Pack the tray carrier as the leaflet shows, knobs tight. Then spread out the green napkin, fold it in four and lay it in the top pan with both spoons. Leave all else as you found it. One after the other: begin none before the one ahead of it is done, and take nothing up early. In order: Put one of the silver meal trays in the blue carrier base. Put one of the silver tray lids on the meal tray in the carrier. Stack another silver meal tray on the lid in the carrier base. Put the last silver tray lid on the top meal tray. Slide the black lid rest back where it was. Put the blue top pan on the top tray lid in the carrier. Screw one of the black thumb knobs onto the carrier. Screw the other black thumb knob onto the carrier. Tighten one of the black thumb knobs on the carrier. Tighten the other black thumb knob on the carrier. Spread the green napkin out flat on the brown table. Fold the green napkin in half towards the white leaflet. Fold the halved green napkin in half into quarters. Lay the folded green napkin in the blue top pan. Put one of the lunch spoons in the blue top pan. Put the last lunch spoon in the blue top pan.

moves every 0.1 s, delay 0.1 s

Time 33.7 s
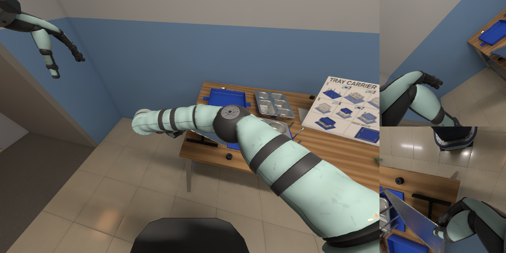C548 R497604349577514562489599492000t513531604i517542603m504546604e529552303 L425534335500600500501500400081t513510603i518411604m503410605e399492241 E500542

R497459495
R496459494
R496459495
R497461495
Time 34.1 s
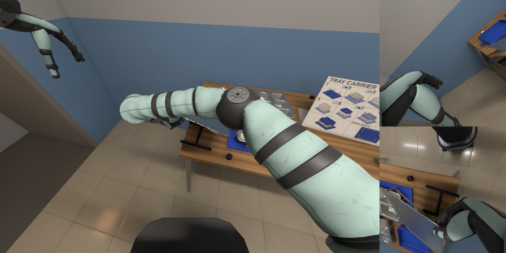C548 R495587347577513562490599491000t514531604i519542603m504546604e529540303 L425534335500600500501500400081t513510603i518411604m503410605e399492241 E500542

R498470496
R499480497
R501490498
R501496499
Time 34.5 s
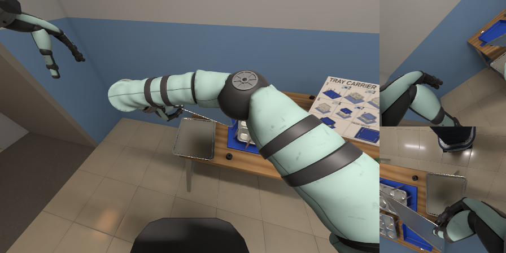C548 R494578346577513562490599492000t514532604i519542603m504545603e529534302 L425534335500600500501500400081t513510603i518411604m503410605e399492242 E500542

hold
R501498499501500499500
hold
B501494497
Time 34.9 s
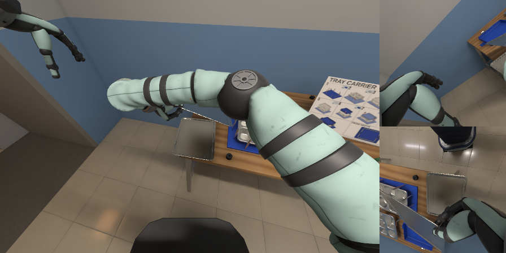C548 R494578346577513562490599492000t514532604i519542603m504545603e528534301 L425534335500600500501500400081t513510603i518411604m503410605e399492242 E500542

Rt504532482 B503483491
B505471485
B507460480
R509499500 B509451476
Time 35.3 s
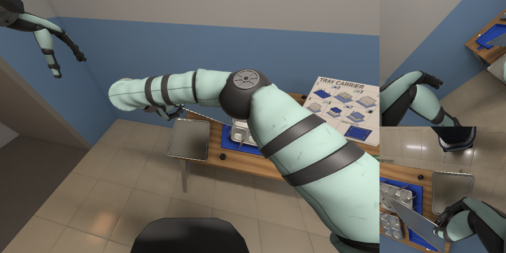C548 R496578347577512562491599492000t514532604i519542603m504545603e532534303 L427534335500600500501500400081t513510603i518411604m503410605e403491243 E500542

B510444472
B510440469
B511438469
B511439469
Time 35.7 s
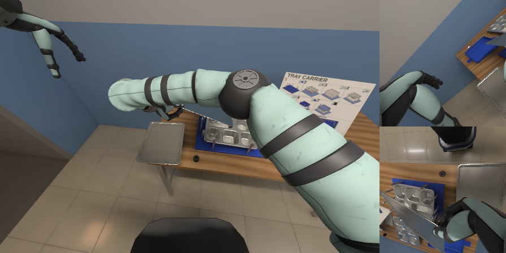C548 R494578346577513562490599492000t514532604i519542603m504545603e529534301 L425534335500600500501500400081t513510603i518411604m503410605e399492241 E500542

B510442471
B509448473
B507456477
B506466482
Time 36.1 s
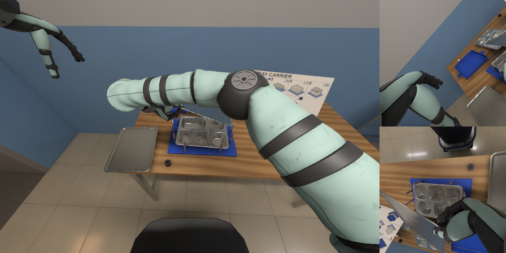C548 R494578346577513562490599492000t514532604i519542603m504545603e524534301 L424534334500600500501500400081t513510603i518411604m503410605e395492239 E500542

B504476488
B502489495
hold
hold
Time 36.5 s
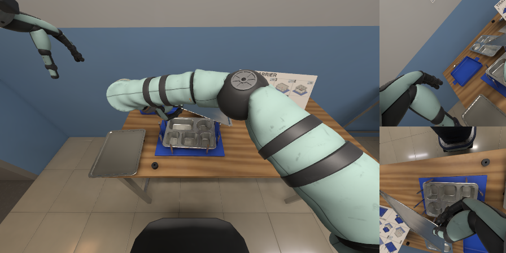C548 R493578346577513562490599492000t514532604i519542603m504545604e526534301 L424534334500600500501500400081t513510603i518411604m503410605e397492241 E500542

hold
Rt504532481i497488494
hold
hold
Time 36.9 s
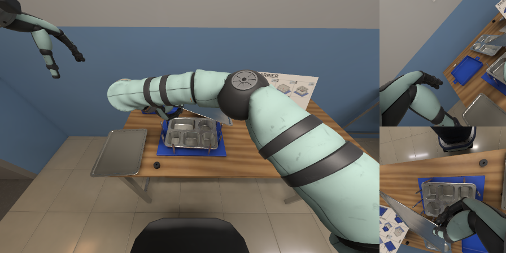C548 R494578346577513562490599492000t514532604i520542603m504545604e529534302 L425534335500600500501500400081t513510603i518411604m503410605e400492242 E500542

hold
hold
R502498498501498499500
R506498497501495500500
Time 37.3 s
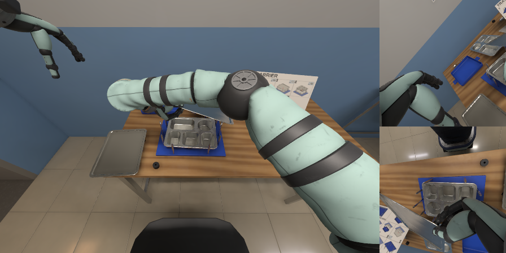C548 R495578346576512563491599492000t514532604i521542603m505545604e529534302 L425534335500600500501500400081t513510603i518411604m503410605e399492242 E500542

R511498497500491500500
R514499497500487500500
R516499496500485500500
R516499496500484500500
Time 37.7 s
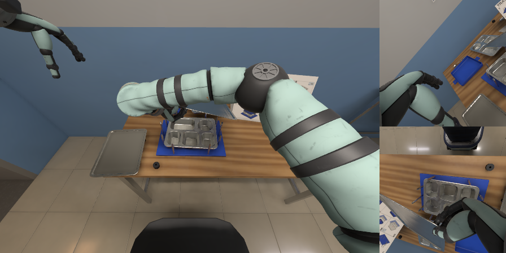C548 R499578346563513576491599490000t514532604i521542603m505545604e541532306 L425534335500600500501500400081t513510603i518411604m503410605e399492242 E500542

R515498496501484500500
R515498496501485500500
R515499496500485500500
R516499497500485500500
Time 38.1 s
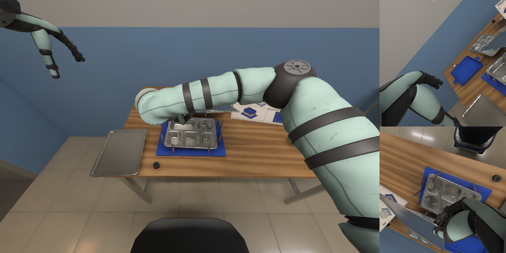C548 R505578345542514590493599488000t514532604i521542603m505545604e556534309 L425534335500600500501500400081t513510603i518411604m503410605e399492242 E500542

R517499497500485500500
R516499497501484500500t505533481e536517501
R516499497501484500500e536520499
R516498497501485500500
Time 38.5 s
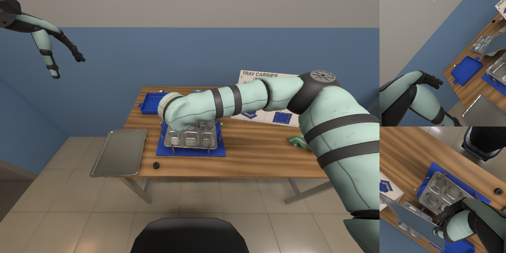C548 R510579345519514597496599486000t514532604i521542603m505545604e572540310 L425534335500600500501500400081t513510603i518411604m503410605e399492242 E500542

R515498497501485500500
R516499497500484501500
R516499497500484501500
R516499498501484500500
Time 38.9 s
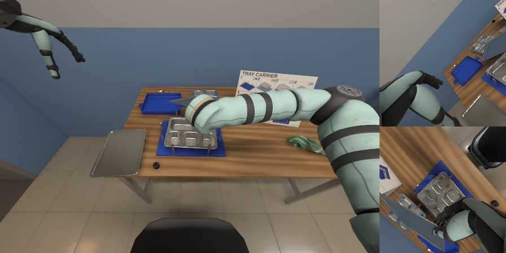C548 R516579344495515599498599485000t514532604i521542603m505545604e588547306 L425534335500600500501500400081t513510603i518411604m503410605e399492242 E500542

R516499498501484500500
R516499498501484501500
R516498498501484501500
R516498498501484500500t506533480
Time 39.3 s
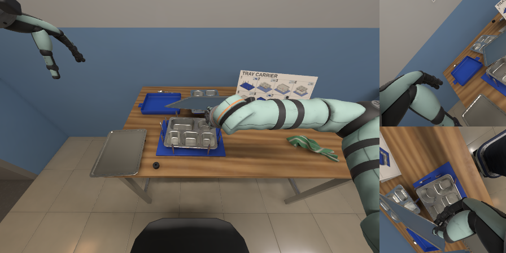C548 R522579343471515594501599485000t514532604i521542603m505545604e604550299 L425534335500600500501500400081t513510603i518411604m503410605e399492242 E500542

R515499498501484500500
R515499498501484501500
R515498498501484501500
R515498498501484501500t505533480i496487493
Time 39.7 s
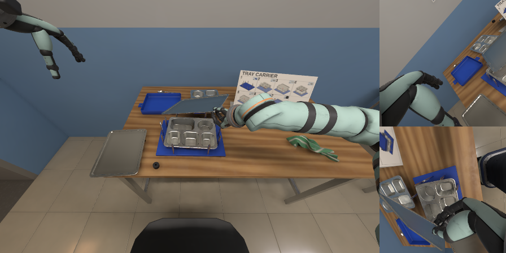C548 R528579343449515584504599485000t514532604i521542603m505545604e616551288 L425534335500600500501500400081t513510603i518411604m503410605e399492242 E500542

R515499499501484501500
R514499499501484501500
R513498499500484501500i500488494e515499481
R513498499500485500500e512499484
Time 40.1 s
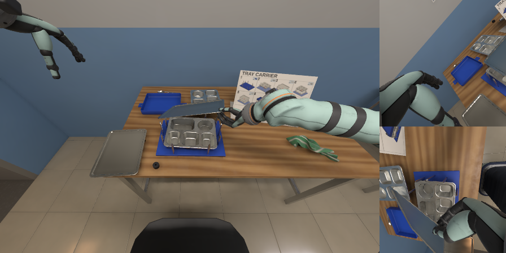C548 R533579342430514570506599486000t514533604i515544604m504544603e624549279 L425534335500600500501500400081t513510603i518411604m503410605e399492242 E500542

R510498499501489500500e509499488
R506498499502493501500e504500493
hold
hold
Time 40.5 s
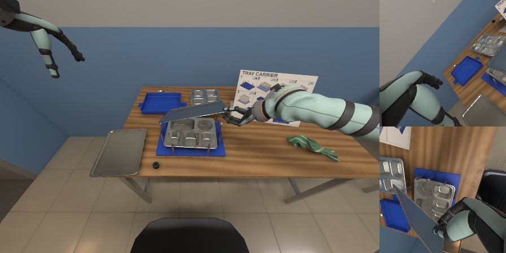C548 R536579342422513561507599488000t514533604i515544603m504545603e627548275 L425534335500600500501500400081t513510603i518411604m503410605e399492242 E500542

R500499499500500501500
hold
Rt504532481m500493496
hold
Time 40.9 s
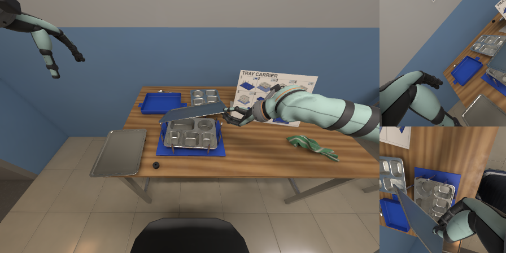C548 R536579342422513561507599487000t514533604i515545604m504545604e627548275 L425534335500600500501500400081t513510603i518411604m503410605e399492242 E500542

hold
R499498498
hold
hold
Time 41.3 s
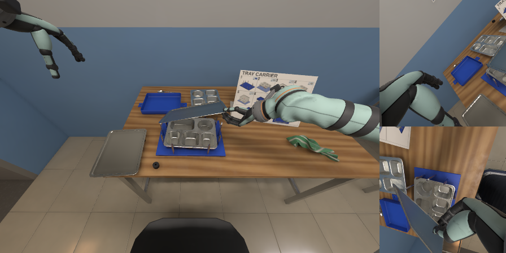C548 R536579342422513561507599487000t514533604i515545604m504545604e627548275 L425534335500600500501500400081t513510603i518411604m503410605e399492242 E500542

Rt503531481i501486494
hold
hold
R499505499502499500500
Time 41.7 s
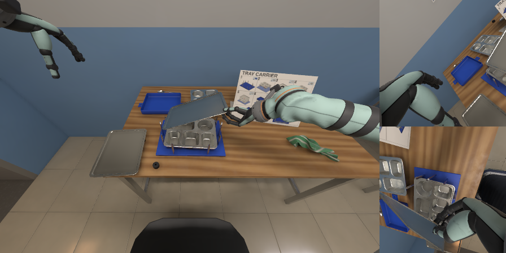C548 R536579342422513561507599487000t514533604i523543603m505547604e627548275 L425534335500600500501500400081t513510603i518411604m503410605e399492242 E500542

R499512499504499499500i494489495m499489495
R499518499506498498500
R499523499507497497500
R499525499507498497500i495486493
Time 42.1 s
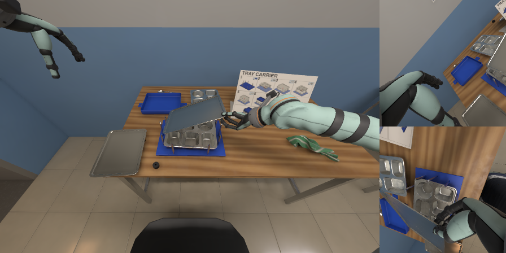C548 R536588342420512559511599495000t514533604i521544604m502546604e626554275 L425534335500600500501500400081t513510603i518411604m503410605e399492242 E500542

R499525499507498497500
R499523500507498497500
R497520501506498498500
R494514502504499499500
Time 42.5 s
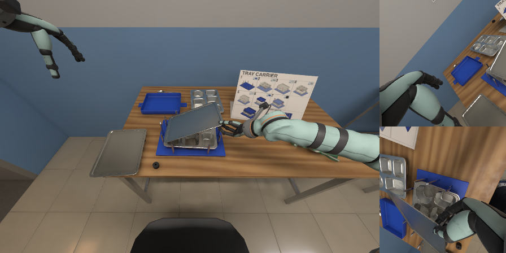C548 R535598343419510558515599505000t514533604i519545604m502546604e625562275 L425534335500600500501500400081t513510603i518411604m503410605e399492242 E500542

R492508504502500501500
R492505506502500502500
R492506506
R496510502500501499500
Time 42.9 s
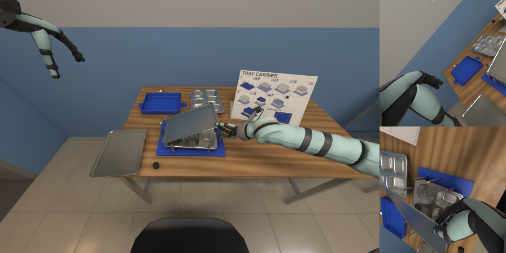C548 R531603345419508557515599507000t514533604i519545604m501546604e623567278 L425534335500600500501500400081t513510603i518411604m503410605e399492242 E500542

R500514498499502497500t503531481m503490494
R502517496498502496500
R504518496497502495500
R505519495496502495500t502531481i497485492m499492496
